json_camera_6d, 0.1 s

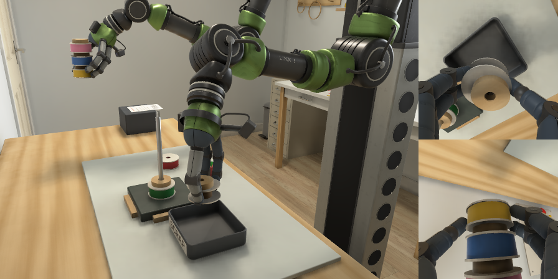R -352 -198 950, -38 88 -28, 83 19 -53, 50, tips 0 -33 145, 12 34 147, -12 34 147. L -10 85 588, 0 94 34, -30 33 -90, 39, tips 0 28 145, 12 -27 146, -12 -28 147. Base. Camera 388, 0 -94 -34
{"right": {"position": [-0.352, -0.198, 0.950], "rotation": [0.412, 0.433, 0.801, 0.826, 0.193, -0.530], "gripper": 0.050, "thumb": [0.000, -0.033, 0.145], "index": [0.012, 0.034, 0.147], "middle": [-0.012, 0.034, 0.147]}, "left": {"position": [-0.010, 0.085, 0.588], "rotation": [0.953, 0.102, -0.286, -0.303, 0.326, -0.895], "gripper": 0.039, "thumb": [0.000, 0.028, 0.145], "index": [0.012, -0.027, 0.146], "middle": [-0.012, -0.028, 0.147]}, "base": [0.000, 0.000, 0.000]}

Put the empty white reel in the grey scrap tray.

{"right": {"position": [-0.352, -0.199, 0.950], "rotation": [0.412, 0.434, 0.801, 0.826, 0.193, -0.530], "gripper": 0.036, "thumb": [0.000, -0.020, 0.142], "index": [0.012, 0.022, 0.145], "middle": [-0.012, 0.022, 0.145]}, "left": {"position": [-0.008, 0.096, 0.590], "rotation": [0.953, 0.104, -0.285, -0.303, 0.322, -0.897], "gripper": 0.024, "thumb": [0.000, 0.026, 0.145], "index": [0.012, -0.025, 0.146], "middle": [-0.012, -0.026, 0.147]}, "base": [0.000, 0.000, 0.000]}
